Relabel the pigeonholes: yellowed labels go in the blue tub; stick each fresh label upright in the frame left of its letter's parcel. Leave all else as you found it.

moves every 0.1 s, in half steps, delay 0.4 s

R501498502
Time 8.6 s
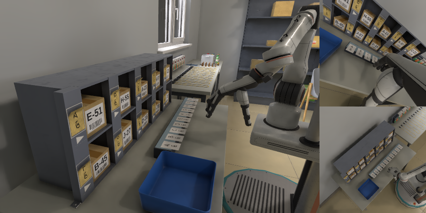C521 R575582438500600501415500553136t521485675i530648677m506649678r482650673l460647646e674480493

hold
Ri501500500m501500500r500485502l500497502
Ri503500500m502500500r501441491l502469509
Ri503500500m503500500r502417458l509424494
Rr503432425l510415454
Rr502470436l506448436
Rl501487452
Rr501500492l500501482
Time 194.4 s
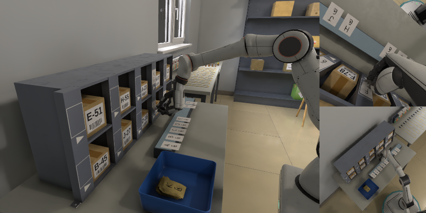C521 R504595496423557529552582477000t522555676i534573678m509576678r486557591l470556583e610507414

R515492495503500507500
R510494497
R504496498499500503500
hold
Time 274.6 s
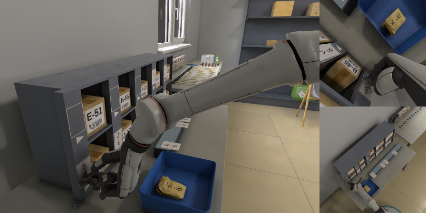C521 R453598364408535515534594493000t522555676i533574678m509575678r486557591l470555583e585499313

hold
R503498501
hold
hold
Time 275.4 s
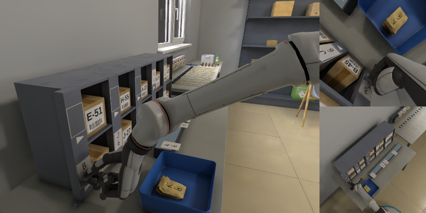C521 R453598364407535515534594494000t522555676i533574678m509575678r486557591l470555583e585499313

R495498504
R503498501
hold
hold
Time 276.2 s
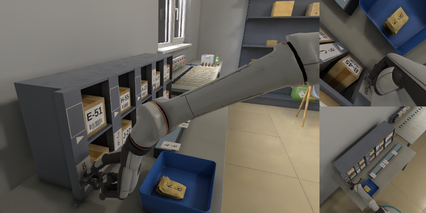C521 R453598365408535516535594495000t521555676i533574678m509575678r486557591l470555583e584499313

R496496502
R495496503
R493498503i500499500
R493498503
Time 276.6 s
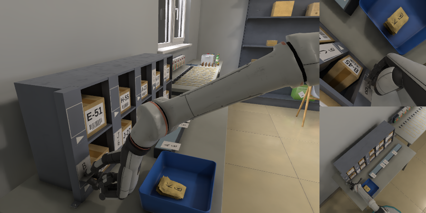C521 R453598365408535516535594495000t521555676i533574678m509575678r486557591l470555583e584499313

hold
hold
R493500503i500499500
R491502504t500499500i500499500
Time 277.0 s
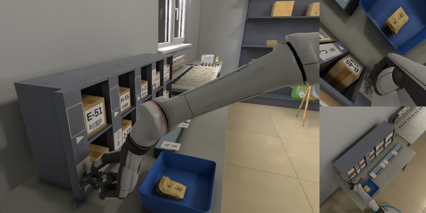C521 R452598365408535516535594495000t521556676i533575678m509575678r486557591l470555583e584499313

Ri500501500m500501500
R490504503t500498500i500502500m500502500
R492506502t500496501i500503500m500503500
R495506503t501495501i500504500m500503500
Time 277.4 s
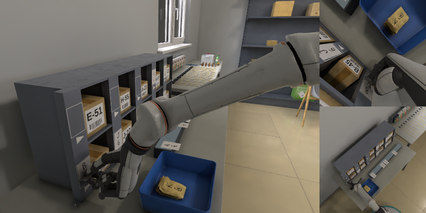C521 R452598365408535516535594495000t520556676i534575678m509575678r486557591l470555583e584499313

R496506502t501486502i501511500m500511500r500500501l500500501
R498506501500500500500t502477502i501519500m500516500r500500502
R501510502t502473502i501520499m500512500
R504512500t503469503i500520499l501500501
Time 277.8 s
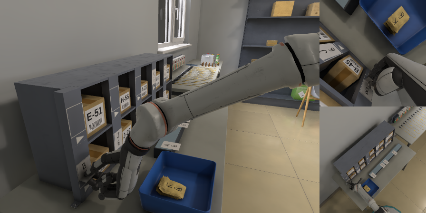C521 R452599365408535516534594495000t520557675i533577678m509578678r486557591l470555583e584499314

R503508501t503471504i500510500
R496498502t503478503i500497501
R495496503t503482503i500493501
Ri500494501
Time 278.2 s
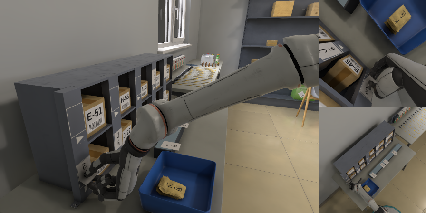C521 R453601365408535516534594495027t520546674i534595677m509593678r486557593l469555584e584500314

Rt503486503
R491492504t503487503
Rt503488503
Rt503488503
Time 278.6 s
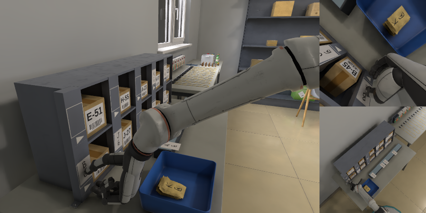C521 R454602364407534516534594495038t521534675i534595678m509593678r486557593l470555584e584499313

hold
Rt504488503
R489496505
R489498505t504488502
R489502505
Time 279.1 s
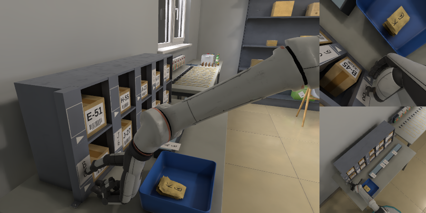C521 R454602364407534516534594496036t521536677i534593678m509593678r486557593l470555584e584499313

R489504505t504489502
R488506503
R488506503t504491501
R488506503t504493501
Rt504495501
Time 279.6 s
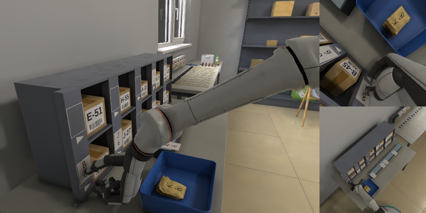C521 R454602364407534516534594496037t521535677i534593678m509593678r486557593l470555584e584499313

Rt504497501
R487502504t504499500
Rt504500500
Rt505501500
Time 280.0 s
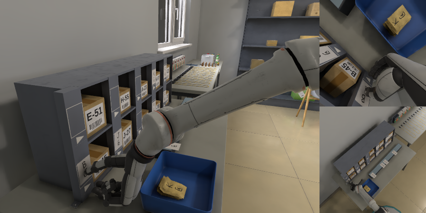C521 R455603364407533516533594496040t521531678i534593678m509593678r486557593l470555584e584499313

Rt505502500
R493498503497500493500t505503500
R503480501492500484500t504503500
R508468503491500476500t504503500
R495476503493500481500
R487500506495500485500t498502499
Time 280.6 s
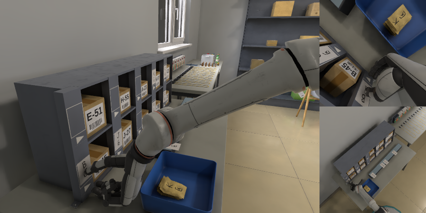C521 R454603364407533516533594496038t521533677i534593678m509593678r486557593l470555584e584499313

R507522514491500478500t496501500
R521530521489500472500
R502518519491500482500
R485502505t499501500
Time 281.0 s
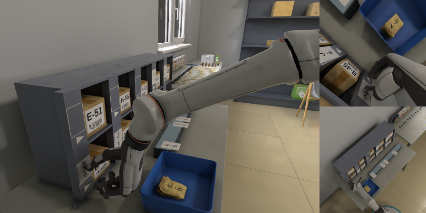C521 R455599365412546514545589492032t526540677i534593678m509593678r486557593l470555584e582501315

R493496477
R501498462t500496501
R491498482
R484498499
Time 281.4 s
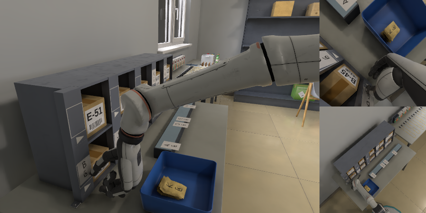C521 R456604368420559511557581487030t521542676i534593678m509593678r486557593l470555584e575504319

R495498480
R502500463
R491500482
R485490505
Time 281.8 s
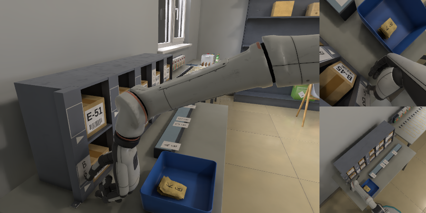C521 R454604364420559511557581487029t520543676i534593678m509593678r486557593l470555584e575504317

R504466505
R514454498
R501470502
R489496510
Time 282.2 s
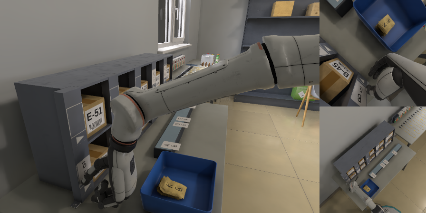C521 R453604359420559511558581487029t521542676i534593678m509593678r486557593l470555584e575504316

R510504517
R532500525
R533498535
R516498539
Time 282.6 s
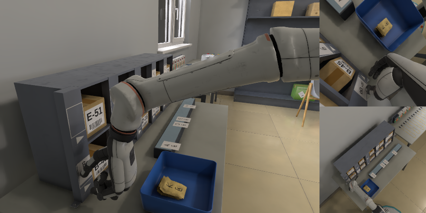C521 R453598360420559511558581487030t521542676i534593678m509593678r486557593l470555584e576503315

R491498527
R483490510
R503468496
R513452494
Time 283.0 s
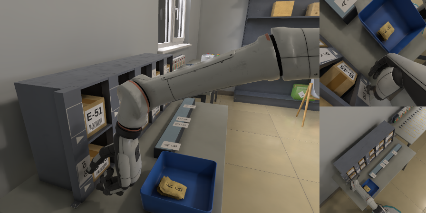C521 R458598366420559511557581487032t521540677i534593678m509593678r486557593l470555584e579502317

R500468500
R485494501
R493504477
R502500463
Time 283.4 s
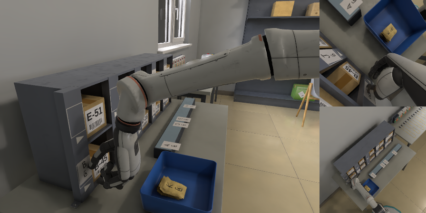C521 R457594368420559511557581487031t521541677i534593678m509593678r486557593l470555584e579502317

R493500481
R484498499
R493500481
R502500463
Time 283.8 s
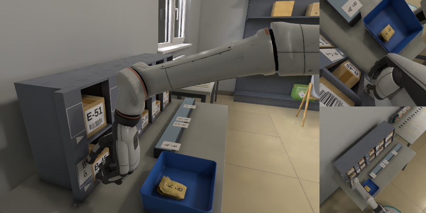C521 R456592365420559511557581487031t521541677i534593678m509593678r486557593l470555584e579502315

R491500482
R488496503
R510494502
R530488492t501502501i500495500m500496500
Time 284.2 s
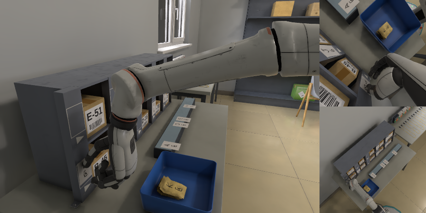C521 R454592361420559511557581487031t521541677i534593678m509593678r486557593l470555584e579502314

R540480490t500505500i500494500m500495500
R546474498t500506500i500494500m500495500
R555472518500502500500t500501500i500499500m500499500
R565472538501504502500t500501500i500499500m500499500r500500499l500500499
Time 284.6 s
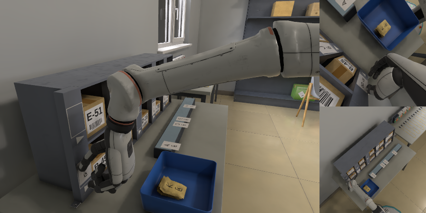C521 R454592359420559511557581487031t521541677i534593678m509593678r486557593l470555584e580501313

R577474554502504504500t500502500i500498500m500497500r500500501l500500501
R580482561502504504500t500502500m500499500r500500499l500500499
R584490564504506503500t500501500m500499500r500500501l500500501
R585496566503506501500m500499500
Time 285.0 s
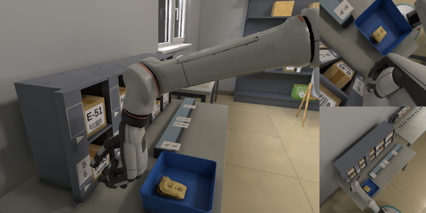C521 R465586361419558512557581487021t521546677i534587678m509588678r486557593l470555584e590497311

R588500567503506501500
R585504566504506503500l501500500
R585508566504506503500
R584510564504506503500
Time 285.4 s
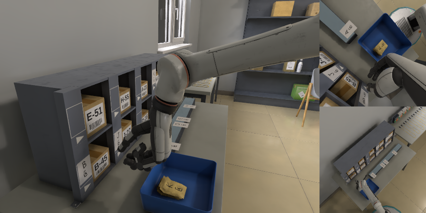C521 R482583375418555516553583486017t521547677i534585678m509587678r486557594l469555584e601494310

R582512565504508503500
R584518564503508501500
R584524564503506501500
R578524560504506503500
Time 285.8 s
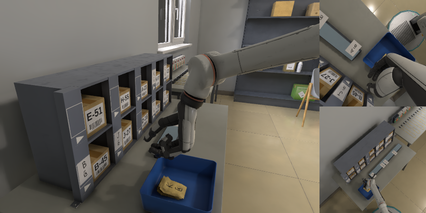C521 R500584390417553519551585486016t521547677i534585678m509585678r486557594l470555585e607493308

R570528553504506503500
R557526544503506501500
R542520531
R525512519
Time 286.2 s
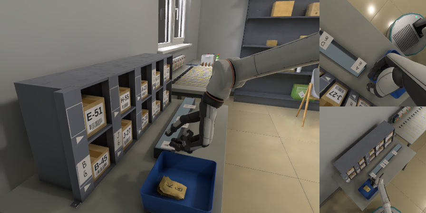C521 R518588405417550523548587485016t521547677i534585678m509585678r486557594l470555585e610493310

R513506509502502499500
hold
R502500499500502500500
hold
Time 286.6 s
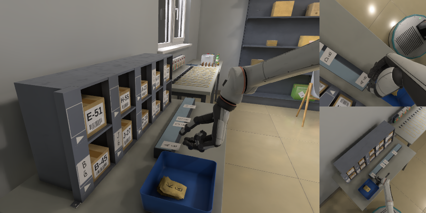C521 R529593414416548526546587485016t521547677i534585678m509585678r486557594l470555585e610493313

hold
hold
hold
R499498498
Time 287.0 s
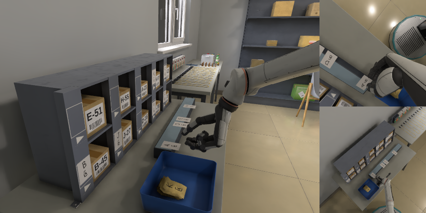C521 R530594415417548527546588485016t521547677i534585678m509585678r486557594l470555585e610493313

hold
R499498498
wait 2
R500518500
R498536501
R496546502
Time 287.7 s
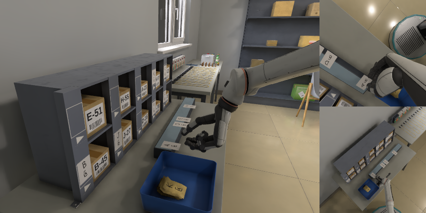C521 R530594415417548527546588485016t521547677i534585678m509585678r486557594l470555585e610493313

R493542503
R487534504
R481524507t500504500i500496500m500497500
R478510509t500506500i500494500m500495500
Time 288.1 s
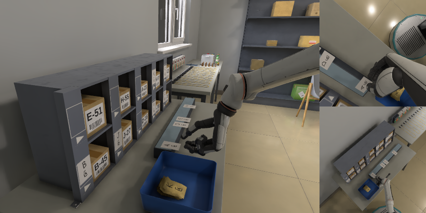C521 R529601415417548527546588485016t521547677i534585678m509585678r486557594l470555585e608494316

R478502506i500494500m500495500
R488500503t500505500i500494500m500495500
Rt500505500i500494500m500495500
Rt500505500m500495500
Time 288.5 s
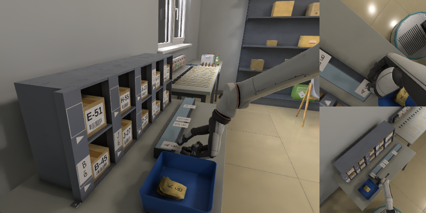C521 R525606417417548527546588485010t521551677i534581678m509583678r486557594l470555585e605495320

Rt500501499m500499499
R501496497t500501499i499499499r500500498l500500499
R499494498l500501498
R500492500
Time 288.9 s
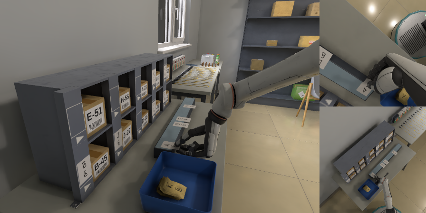C521 R523607417417548527546588485000t521555677i534575679m509577678r486557594l470555585e604496321

R498488501r500500499
R496482500
R494478501
R496474500
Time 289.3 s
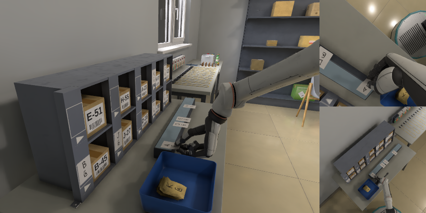C521 R523606417417548527546588485000t521555677i533575678m509577677r486557592l470556583e604495321

R496470500
R496462502
R495454504
R491442513503500505500
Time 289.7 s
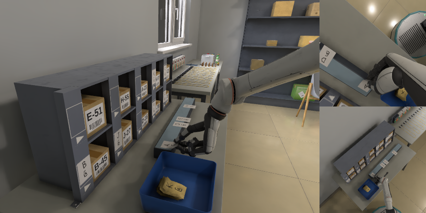C521 R522601417417548527546587485000t521555677i533575678m509577677r486557592l470556583e605495320

R484434526506500513500
R480426536509500522500
R478422542512502530500
R478424542513502532500
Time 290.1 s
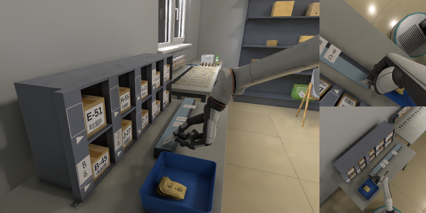C521 R520591419416547528545588485000t521556677i533575678m509577677r486557592l470556583e606494318

R476424543514500533500
R476424543514502533500
R476422543512502534500
R476424543512502534500
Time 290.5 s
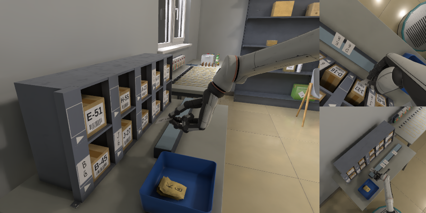C521 R514574428409528531526596491000t521556677i533575678m509577677r486557592l470556583e607494317

R477428544513502532500
R477432540512502530500
R482444531510502526500
R488458521509502518500
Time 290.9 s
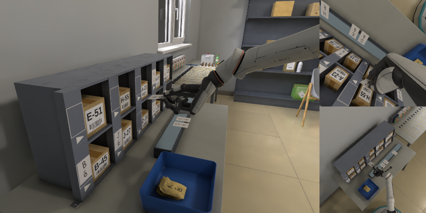C521 R508556437406502533502600499000t521556677i533575678m509577677r486557592l470556583e607495320

R492472515506502513500
R496486506
R499494503502500504500
hold
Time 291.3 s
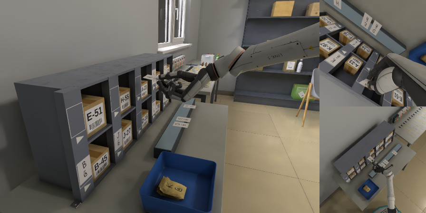C521 R503542445407483534484599506000t521556677i533575678m509577677r486557592l470556583e606496324

hold
hold
hold
R487512506496496515500
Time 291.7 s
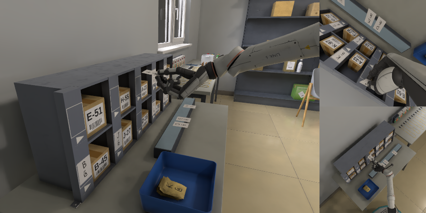C521 R502541446408479534481598507000t521556677i533575678m509577677r486557592l470556583e606496325

R474524515494494529500
R475536517497496521500
R483538510499498507500
R488536503495500489500
R487530502491500476500
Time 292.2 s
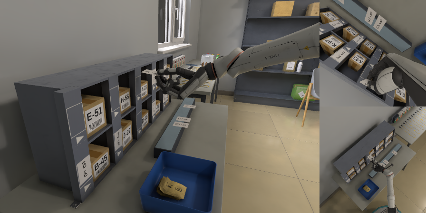C521 R500542447409473533474596505000t521556677i533575678m509577677r486557592l470556583e604498329

R487516502488500470500
R488506503489500472500
R488500503490500474500
R488502503490500474500
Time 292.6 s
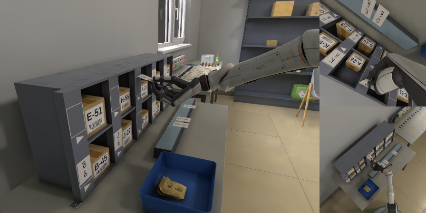C521 R496550449409474532473596501000t521556677i533575678m509577677r486557592l470556583e601500334

R487500504491500478500
R487498504492500479500
R487498504493500481500
R484498503491500482500
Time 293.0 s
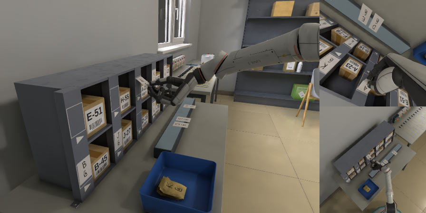C521 R493554450406496533494600493000t521556677i533575678m509577677r486557592l470556583e599502335

R480496505491500476500
R477494507488500470500
R480496505491500478500
R488498503496500487500
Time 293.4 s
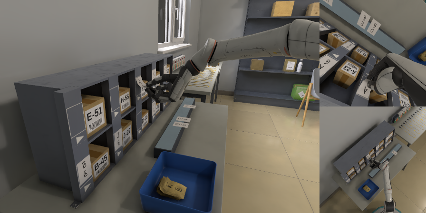C521 R490555451407513533510599488000t521556677i533575678m509577677r486557592l470556583e594505340

R494496501
hold
R499498498500500500500
hold
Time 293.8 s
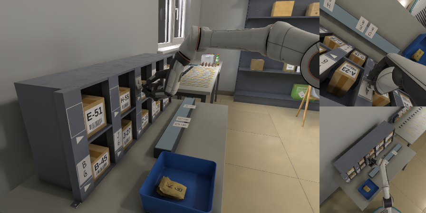C521 R486556453411533532528594481000t521556677i533575678m509577677r486557592l470556583e587512347

hold
hold
hold
hold
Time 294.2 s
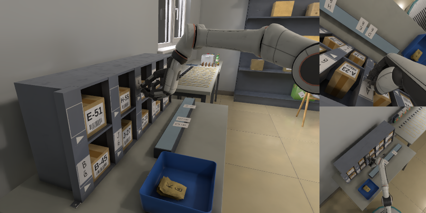C521 R486555453412535532530594480000t521556677i533575678m509577677r486557592l470556583e586513348

R503496496
hold
hold
hold
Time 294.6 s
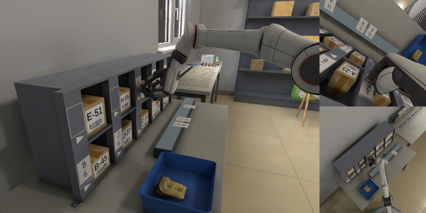C521 R486555453412534532529594480000t521556677i533575678m509577677r486557592l470556583e586513348

hold
R497498499502500499500
R495498498504500498500
R495498498
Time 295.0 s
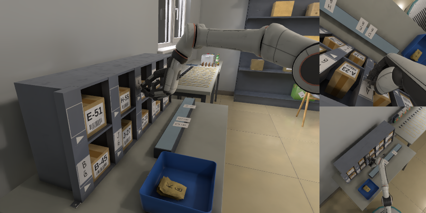C521 R486555453412534532529594480000t521556677i533575678m509577677r486557592l470556583e586513348

R495498498
R496498500
R494496501501500502500
R492496502
